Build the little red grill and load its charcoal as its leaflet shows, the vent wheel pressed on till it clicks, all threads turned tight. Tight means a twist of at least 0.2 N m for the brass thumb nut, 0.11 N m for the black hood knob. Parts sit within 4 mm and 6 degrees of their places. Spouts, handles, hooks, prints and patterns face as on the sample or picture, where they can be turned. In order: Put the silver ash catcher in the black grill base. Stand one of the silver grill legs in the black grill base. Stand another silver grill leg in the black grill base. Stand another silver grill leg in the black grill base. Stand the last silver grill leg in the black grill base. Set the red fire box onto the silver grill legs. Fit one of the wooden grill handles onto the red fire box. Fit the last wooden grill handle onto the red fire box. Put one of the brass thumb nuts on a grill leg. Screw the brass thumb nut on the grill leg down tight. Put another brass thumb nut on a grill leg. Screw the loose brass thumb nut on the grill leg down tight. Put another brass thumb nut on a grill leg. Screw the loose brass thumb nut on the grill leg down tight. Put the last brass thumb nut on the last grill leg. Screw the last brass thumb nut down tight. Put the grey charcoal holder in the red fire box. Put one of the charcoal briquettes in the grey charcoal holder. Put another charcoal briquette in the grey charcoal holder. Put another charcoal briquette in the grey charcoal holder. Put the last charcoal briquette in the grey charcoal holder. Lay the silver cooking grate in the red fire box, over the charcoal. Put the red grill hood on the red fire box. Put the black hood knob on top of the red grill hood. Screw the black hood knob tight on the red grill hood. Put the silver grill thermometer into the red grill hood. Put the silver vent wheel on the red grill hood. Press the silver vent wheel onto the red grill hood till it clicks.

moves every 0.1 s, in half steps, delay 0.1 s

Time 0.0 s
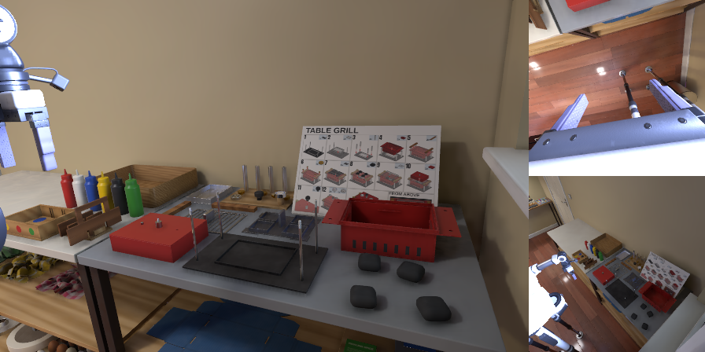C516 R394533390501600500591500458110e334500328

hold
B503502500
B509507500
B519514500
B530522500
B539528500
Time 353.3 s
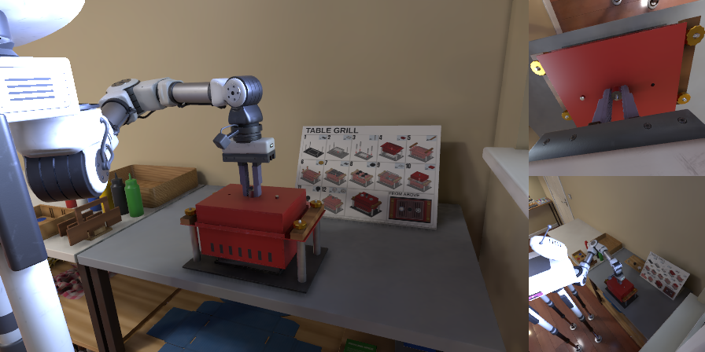C516 R489566428501600500407501537018e410508473

hold
hold
R500500500500500500515
hold
hold
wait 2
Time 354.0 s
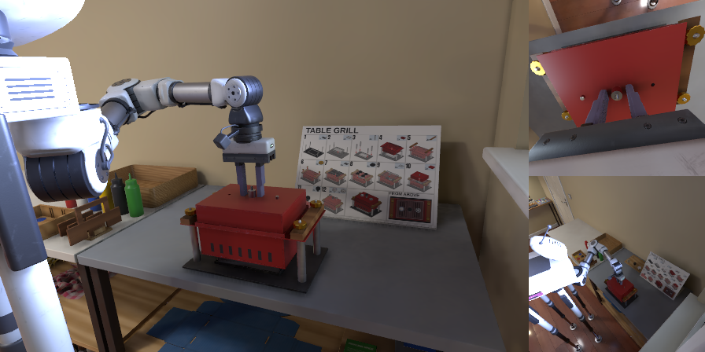C516 R490566428501600500407501538033e410507473

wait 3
R500480500
R500460506
R500452536500496500500
R497462571500494500500
R497488601500494500500
R498514612500494500520
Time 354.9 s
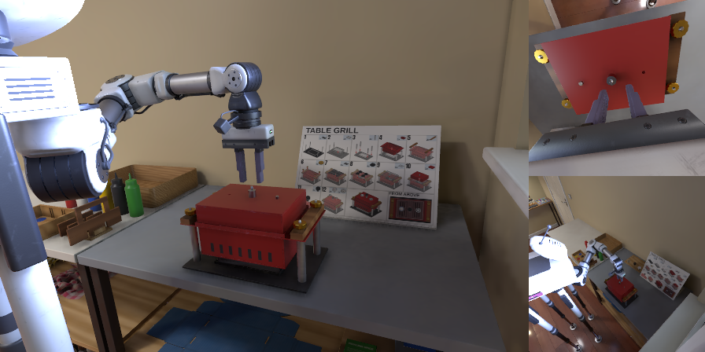C516 R490558438501600500406501535033e404506472

R499532614500492500500
R499538614500492500500
R499542613502494501500
R499544613502494501500
R499544613502492501500e497536508
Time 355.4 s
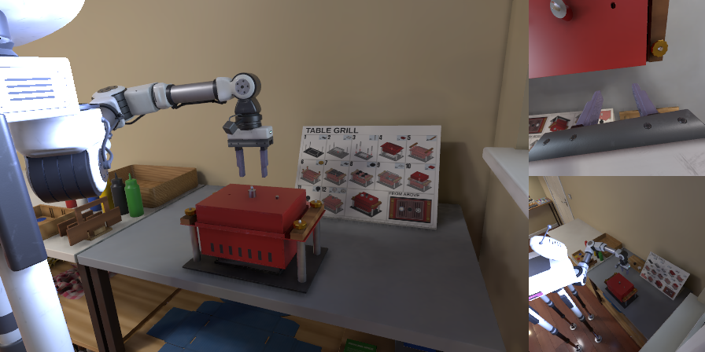C516 R490566466501600499405501530053e399513473

R499544613500492500500
R500544611500494500500
R500542611503494499500
R500542611503492499500
R499544613502492501500
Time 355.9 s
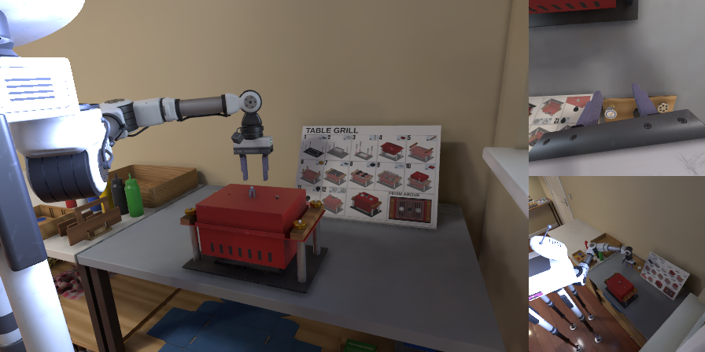C516 R490577494501600499403501524053e402521475

R500544611500494500500
R501544609501494498500
R501540603503494499500
R502536594502494501500
R502526571502496501500
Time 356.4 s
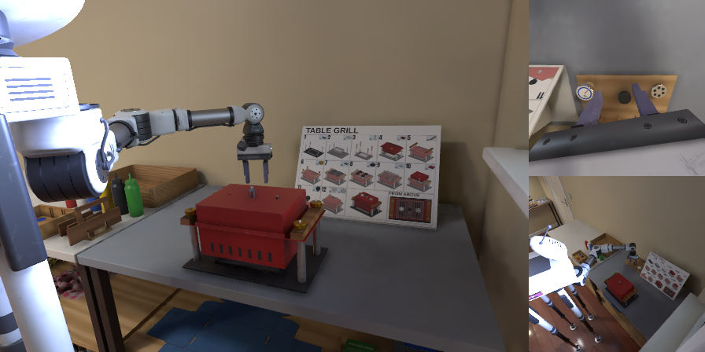C516 R490587521501600499402501518053e413528476

R502518548
R503508522
hold
hold
hold
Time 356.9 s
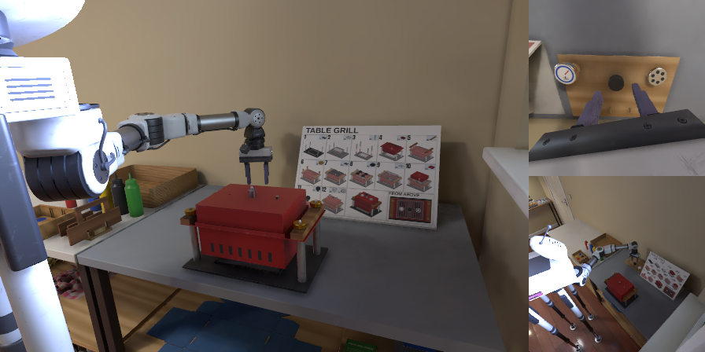C516 R490590530501600500401501517053e417530476

hold
R502514501
R504530501
R504546499
R503552499
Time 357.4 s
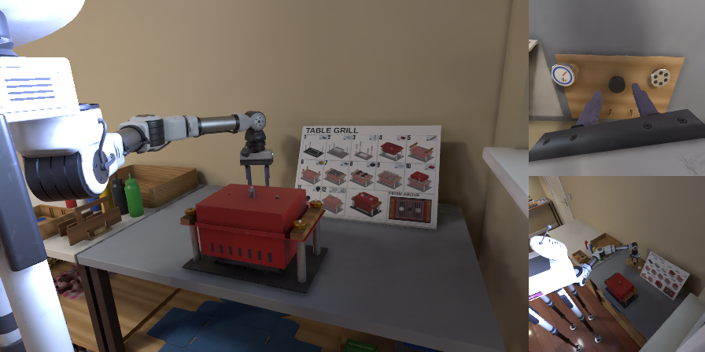C516 R490594530501600500401501517053e417531476

R500546500
R500530500
R500514500
hold
hold
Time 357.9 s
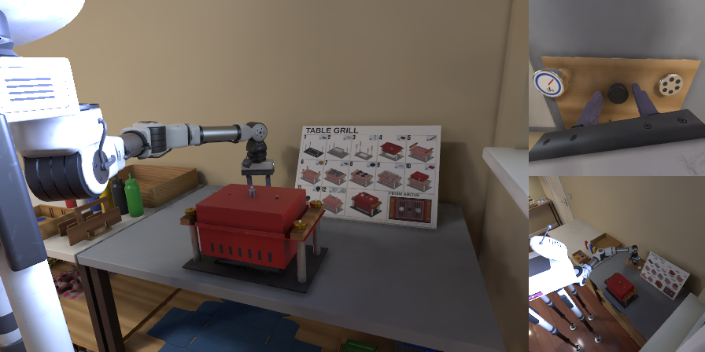C516 R491602530501600500401501517053e418535476

R500500500500498500460
R500500500500498500460
R500500500500500500460
hold
hold
R500500500500500500462
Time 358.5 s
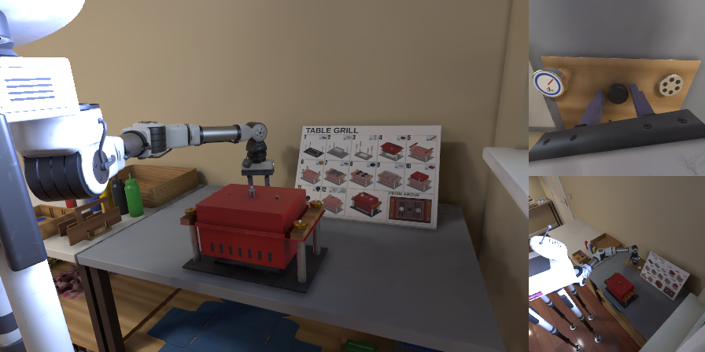C516 R491602530501600500401501516039e418535476

hold
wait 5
R500480500
R500460494500498500500
R500442470501494498500
R500438441500490500500
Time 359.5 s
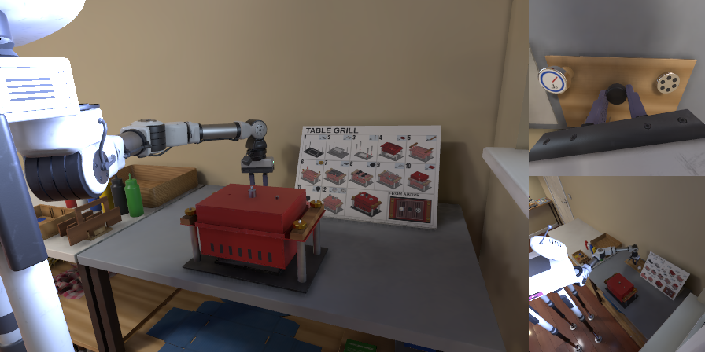C516 R491599530501600500401501516032e417533476

R498434416500486500500
R501438404499484502500
R500442400497484501500
R501446398497486501500e464474493
R501446398498486499500e469474493
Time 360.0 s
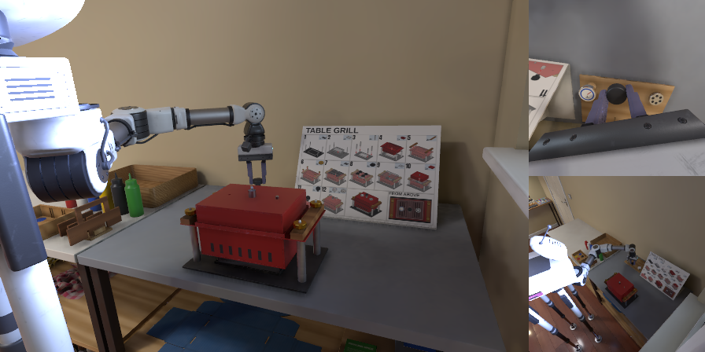C516 R490583510501600501400501504032e406524476

R502446396498486499500
R502446396498484499500
R502446396499484502500
R501448398499484502500
R502446396497486501500
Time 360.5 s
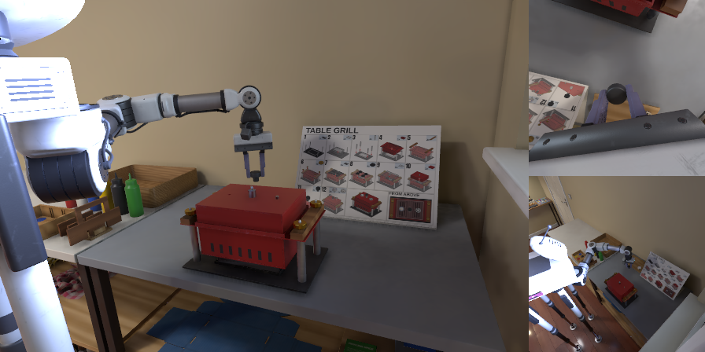C516 R490570484501600500400501492032e400516474

R502446396498486499500
R502446396498486499500
R502448396498484499500
R502448396498484499500
R502450394498486499500
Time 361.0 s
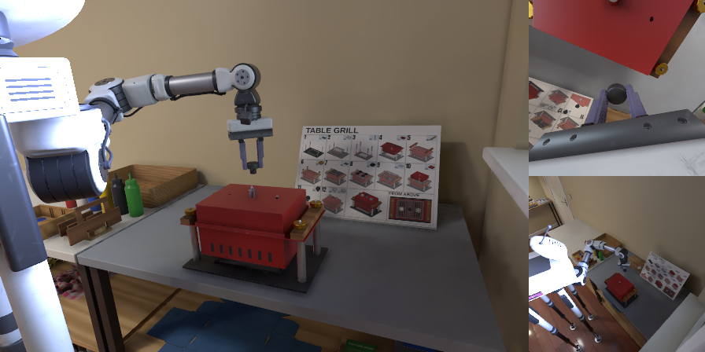C516 R489557459501600500402501479032e400505471

R502452394497486501500e529466491
R503462399497486501500e538490501
R503474410497488501500e538500505
R502492435498492499500e526500503
R502506460500494500500e516498502
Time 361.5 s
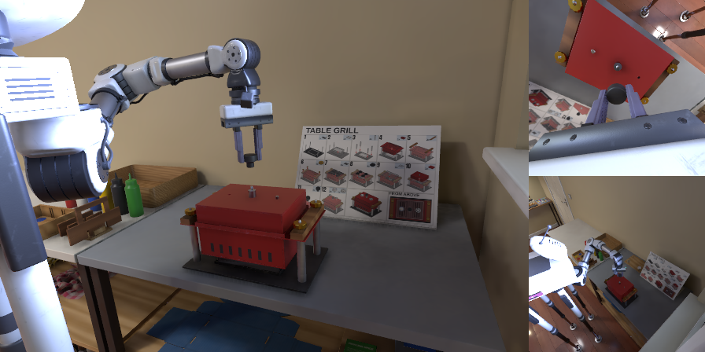C516 R489547433500600499406500467032e407499469

R500510483e506500500
hold
hold
hold
R500500500
hold
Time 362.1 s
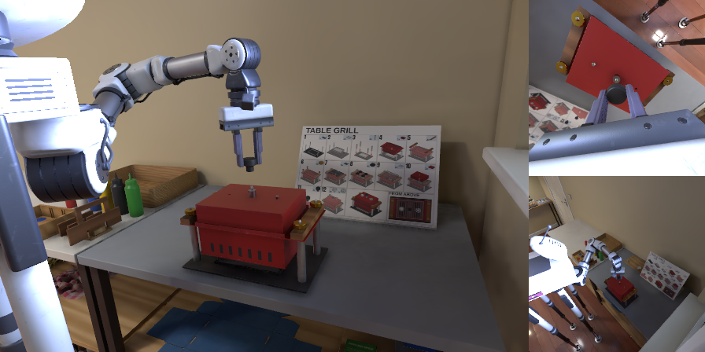C516 R489548428500600499407500464032e409498469

hold
R500520500
R500538500
R502546501498500499500
R502538501
R500528500
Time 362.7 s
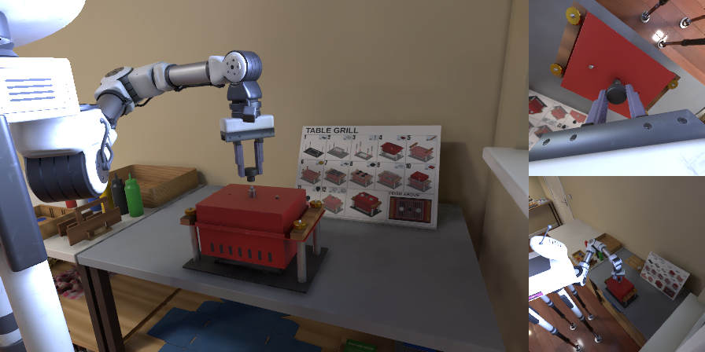C516 R490555428500600498407499464032e409501470

R498522499
R500512500
hold
hold
R500502500500546500500
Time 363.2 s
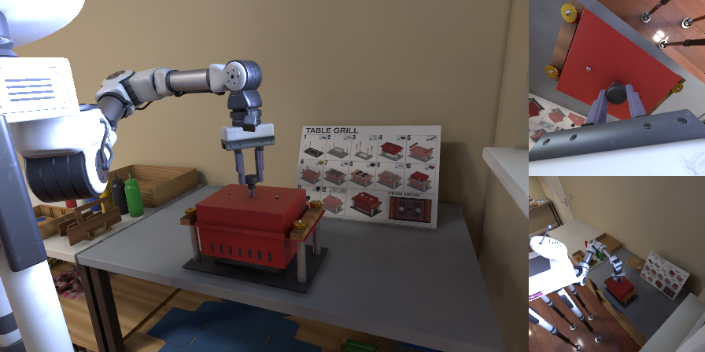C516 R489558428501600498406500465032e409502471

R500502500500590500500e513548517
R500502500500614500500
R500502500501616498500
R500502500499616497500
R500502500499616497500e503518503
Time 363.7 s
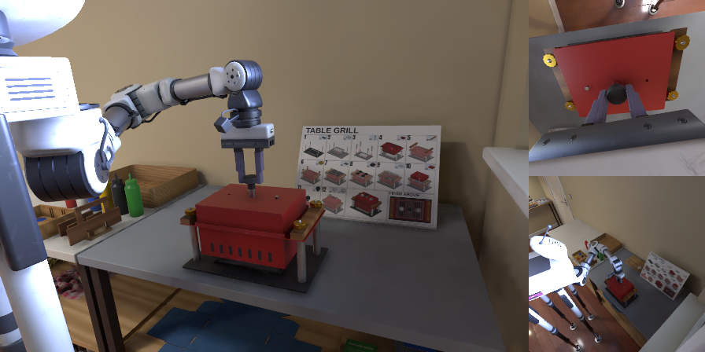C516 R489558428500600499409501541032e412511474

R502502501499616497500
R503502499499618497500e498498499
R503502499499618497500
R501502498499616497500e496494499
R501502498498616499500e499506502
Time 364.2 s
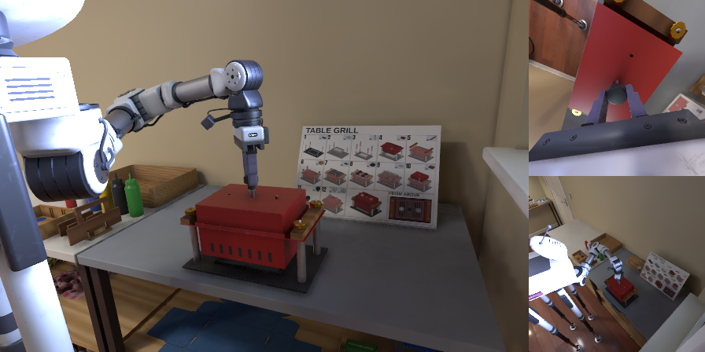C516 R489558428500600499495501600032e413514474

R501502498498616499500e496498501
R501502498498616499500e499512504
R501502498496616499500e496500501
R501502498496616499500e497504501
R500502500498616499500e496496499
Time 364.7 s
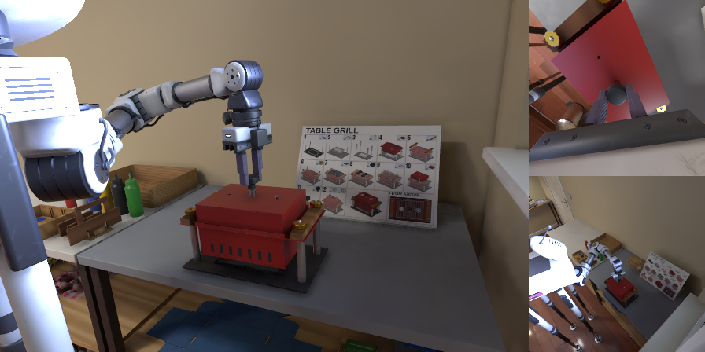C516 R489558428500600499575501566032e413514474

R500502500498616499500e500502500
R500502500498616499500e501512503
R500502500498616499500e502504501
R500502500500616500500e502504501
R500502500500616500500e498494499
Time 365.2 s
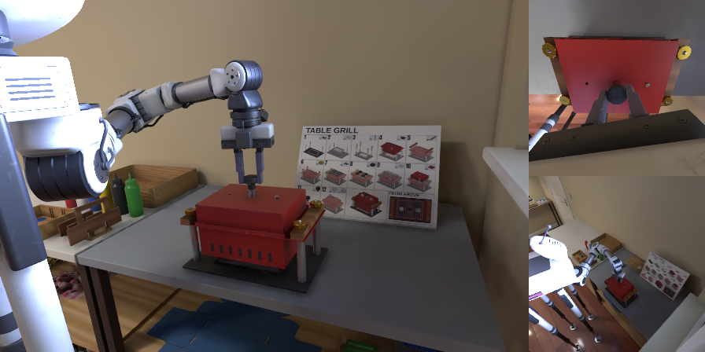C516 R489558428500600498596500472032e413515475

R500502500498616499500
R500502500499616497500e499496497
R500502500499616497500
R500502500499616497500e503520503
R500502500498612499500
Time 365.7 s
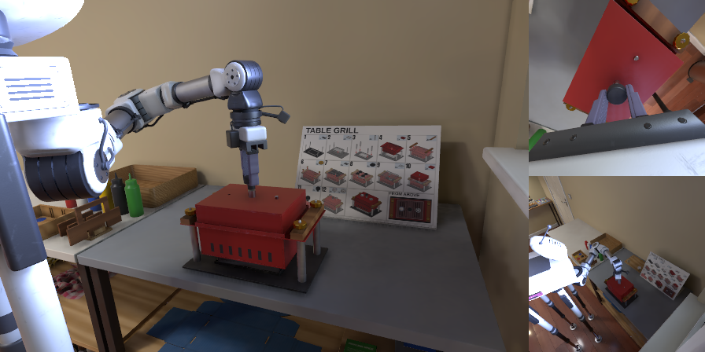C516 R489558428500600499519499402032e414516475

R500502500498596499500
R500502500498574499510
R501502498498542499509
hold
hold
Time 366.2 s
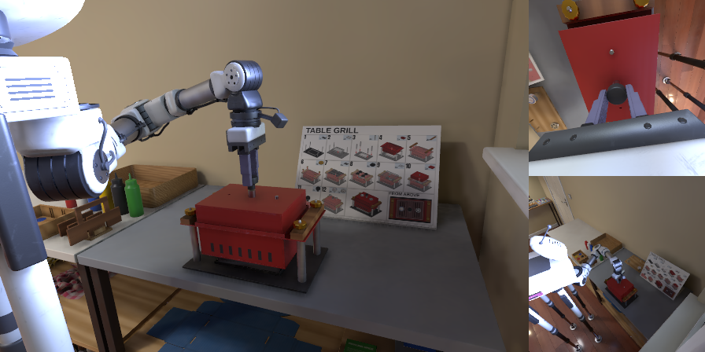C516 R489558428500600499466499406033e416522476

hold
hold
hold
hold
R501500503500456500500
R502500501500412500500e480444491
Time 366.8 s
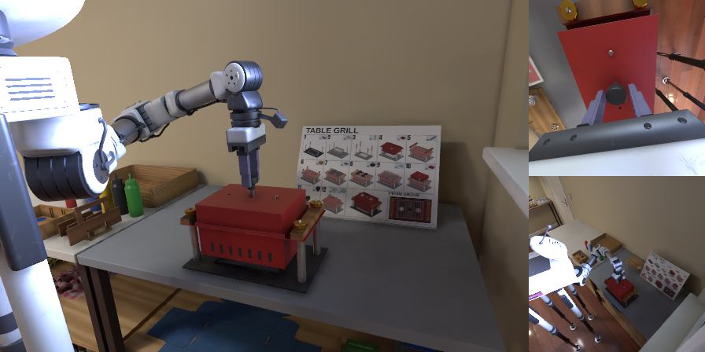C516 R489559428500600499468499405041e415521476

R500498500500386500500e470414483
R498498499500384500500
R498500499499384502500e485456488
R500500500499386502500
R502500501499386502500
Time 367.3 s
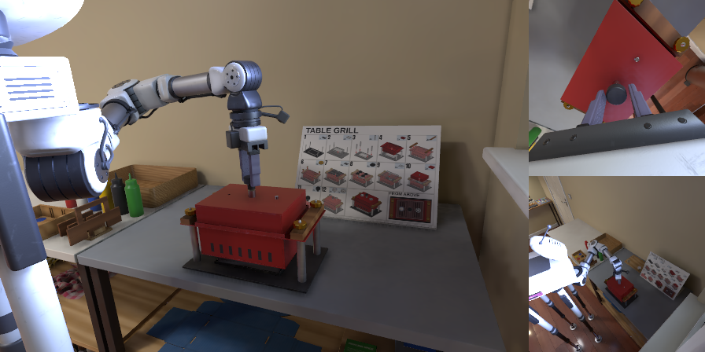C516 R489559428500600499551499414041e411508473

R500498500500384500500e492466486
R500500500500384500500e498498499
R500500500500384500500e498500499
R500500500499384502500e501506503
R500498500499384502500e499494497
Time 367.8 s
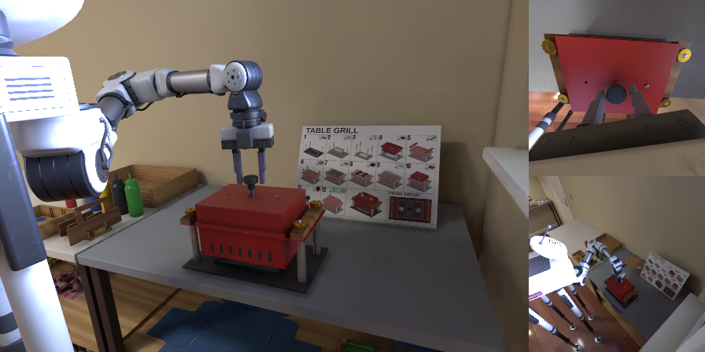C516 R490559428500600498600500506041e409502471

R500498500500386500500e502504501
R500500500502384501500e500500500
R500500500499384502500e501508503
R500500500499384502500e501496498
R500500500500384500500e500500500
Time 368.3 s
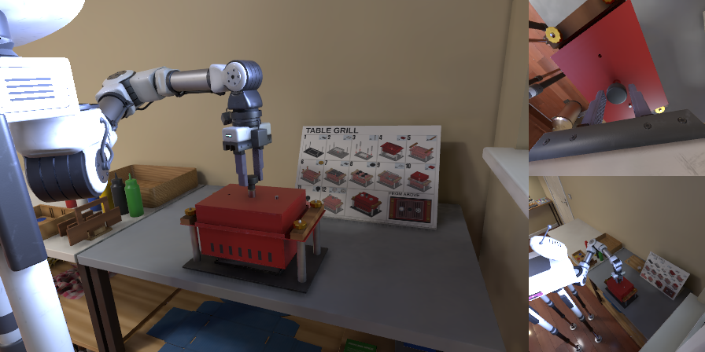C516 R489558428500600498557501582041e410503471

R500500500502384501500e499492497
R500500500500386500500e498500499
R500500500499386502500e501506503
R500500500499384502500e499504502
R500500500499384502500e500500500
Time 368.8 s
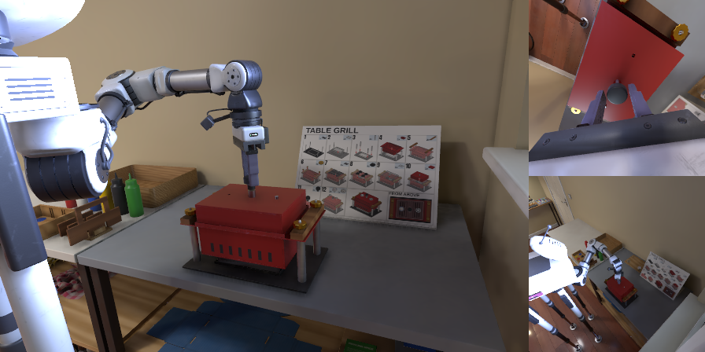C516 R489558428500600498453502588041e409503471

R500500500500384500500e499496497
R500500500502384501500e503508503
R500500500501384503500e503496499
R501500498499384502500e502502501
R500498500500384500500e496486494
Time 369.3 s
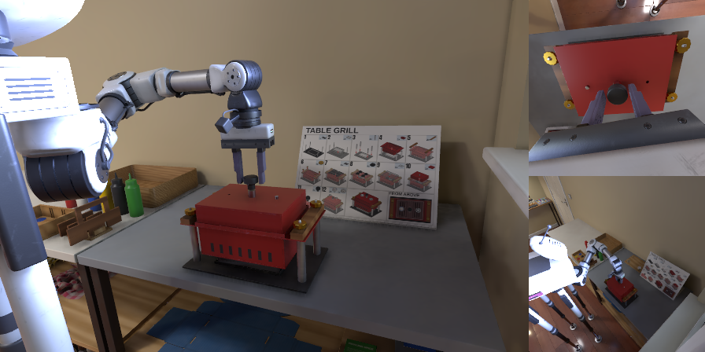C516 R489558428500600498402500518041e410503471

R500500500500388500500
R500500500500404500500
R500500500499428502500e495468485
R500500500499460502500
R500500500500484500500
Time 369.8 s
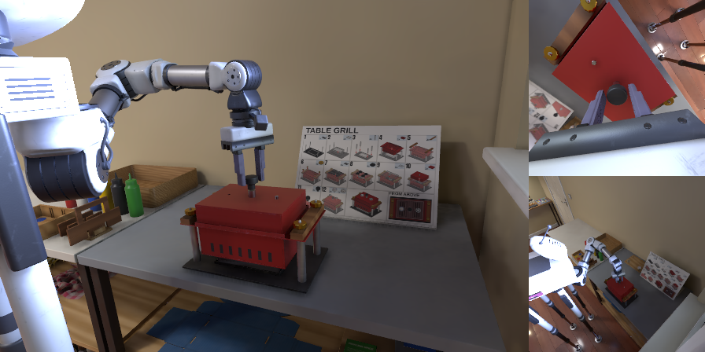C516 R489558428500600498425499434041e408496468

R500500500
R500500500500500500460
hold
hold
hold
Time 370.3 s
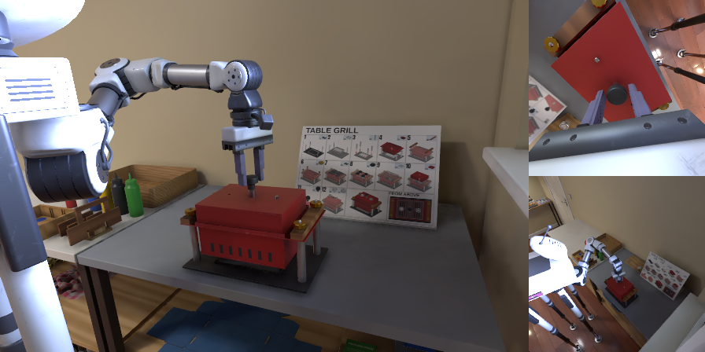C516 R490558428500600498427499431034e408495468

hold
hold
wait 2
R500500500500544500500
R500500500501588498500
R500500500501614498500e510558525
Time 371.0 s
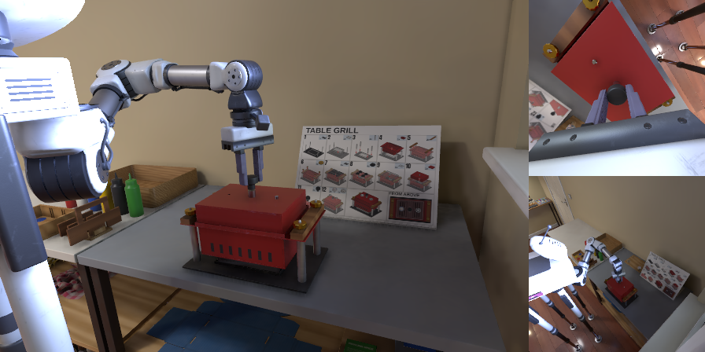C516 R489558428500600498416499446032e408496468

R500500500501614498500
R500500500499614497500
R500500500499614497500e511556517
R500500500499616497500
R500500500499616497500e505532508
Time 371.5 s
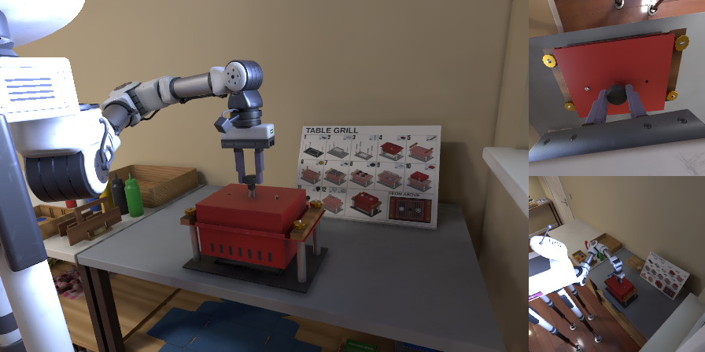C516 R489558428499600499409500540032e411510473

R500500500499614497500e501512503
R500500500497614497500e497514503
R500500500497614497500e496506501
R503500499497616497500e497506501
R503500499496616499500e496498501
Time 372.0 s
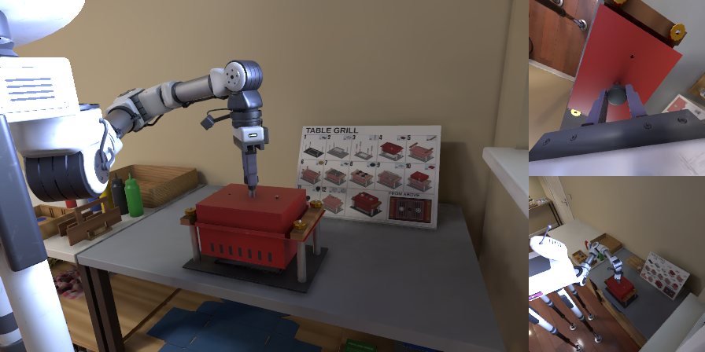C516 R489558429500600500484500599032e413514474

R503500499496616499500e499508502
R500500500496614499500e496500499
R500500500497614501500
R500500500497614501500e500498500
R501500498497616501500e501506503
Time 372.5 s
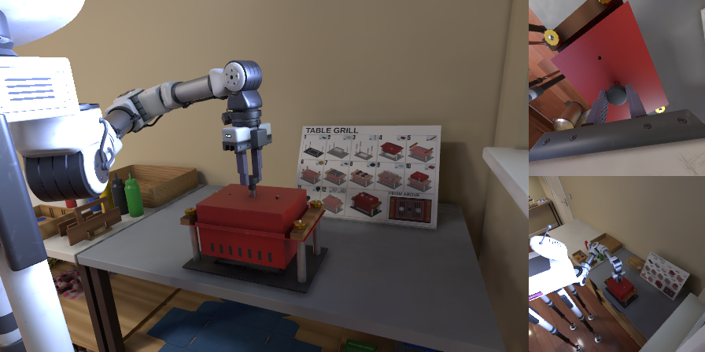C516 R490558428501600499574500567032e413514474

R500500500497616501500e497486497
R501500498500616500500
R500500500500614500500e500498500
R501500498500614500500e504504501
R500500500500614500500e501492498
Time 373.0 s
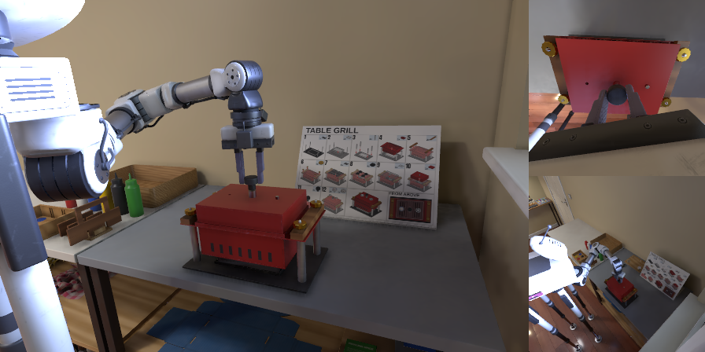C516 R490558428500600498594499466032e413514474

R500500500500616500500e499502502
R498500499500616500500e501508503
R498500499501616498500e501498498
R501500498499614497500
R500500500498612499500
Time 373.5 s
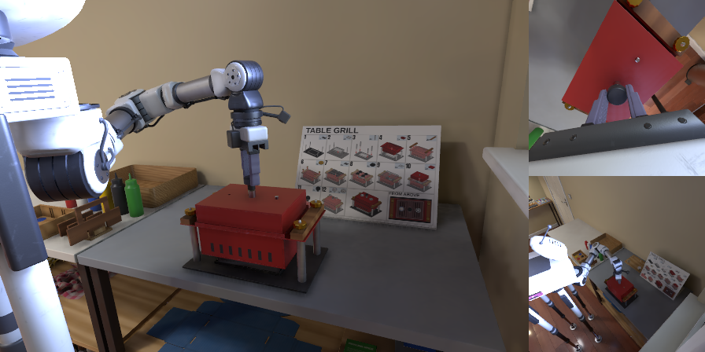C516 R490558428500600499523499403032e413515475

R500500500498596499500
R500500500498572499510
R499500497498540499500
R501500498498516499500
hold
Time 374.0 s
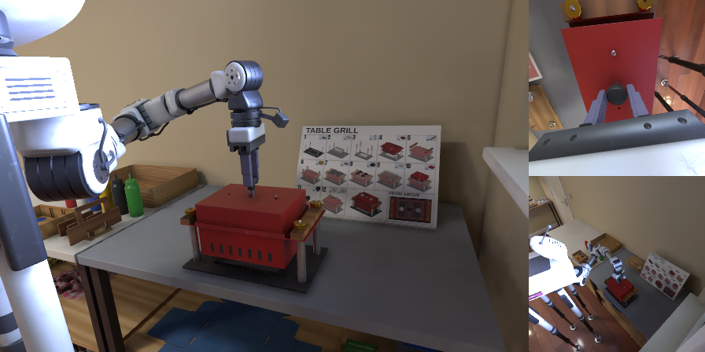C516 R490558428500600499470499405042e415521476

R500500500
hold
hold
R500500500500456500500e491476497
R500500500502412501500
R500500500502386501500
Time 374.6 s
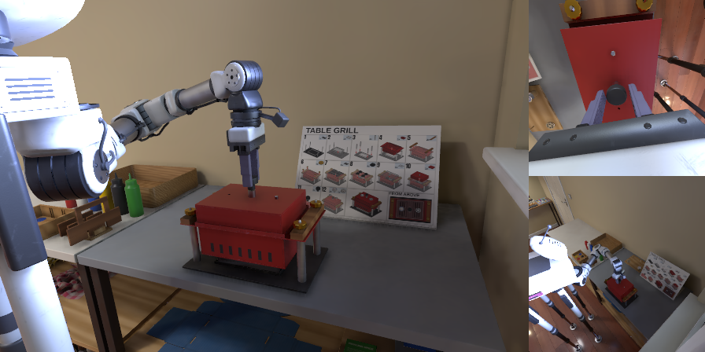C516 R490558428500600498478498402042e415520476

R500500500499386502500
R500500500499386502500
R500498500500386500500e484450486
R500498500500384500500
R500500500500384500500
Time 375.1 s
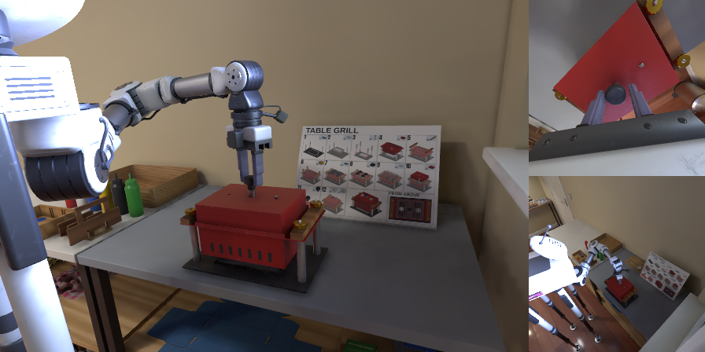C516 R490558428500600499569499428042e412508473

R500500500500386500500e494480494
R500500500500386500500e497492497
R500500500499386502500e499504502
R500500500499384502500e501508503
R500500500500384500500e499504502
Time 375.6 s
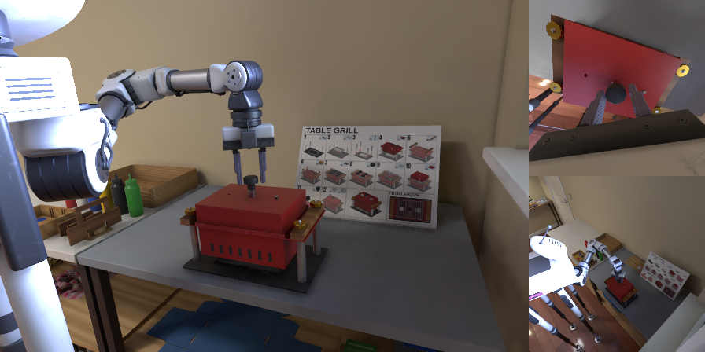C516 R490558428500600499598500519042e410502471

R500500500500386500500e497502501
R500500500500386500500e498498499
R500500500499386502500e500502500
R500500500499384502500e499494497
R500500500499384502500e498498499
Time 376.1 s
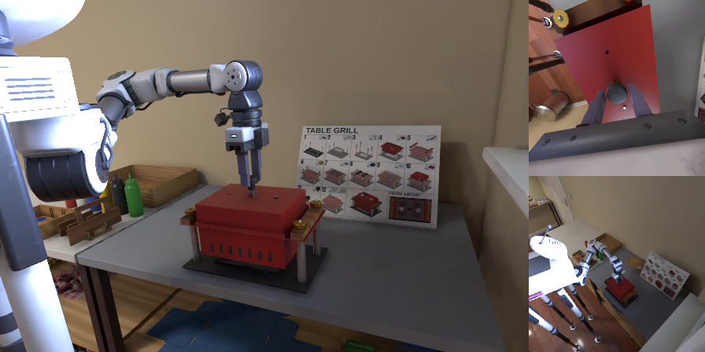C516 R490558428500600498538502592042e410503471

R500500500502384501500e498494499
R500500500502386501500e503508503
R500500500500386500500e499496497
R500500500500386500500e499506502
R499500502499384502500e500500500
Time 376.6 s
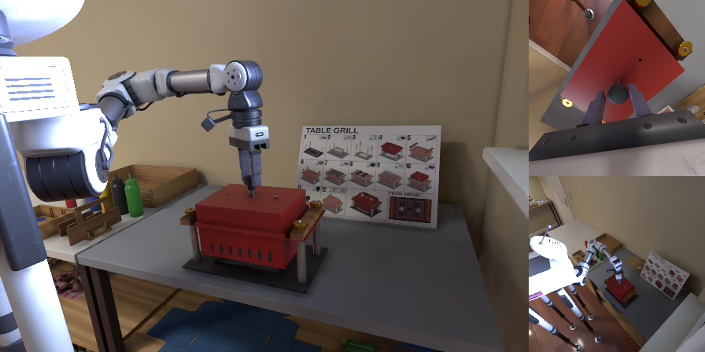C516 R490558428500600498436502576042e409502471

R500500500499384502500e503508503
R500500500499384502500e501496498
R500500500500386500500e498500499
R500500500500386500500e496482492
R500500500499388502500
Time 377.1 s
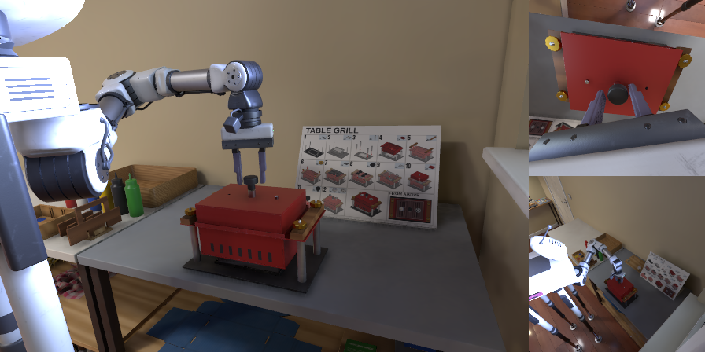C516 R490558428501600498401500488042e409502471

R500500500499404502500
R500500500502428501500e497480490
R500500500500460500500
R500500500500484500500
hold
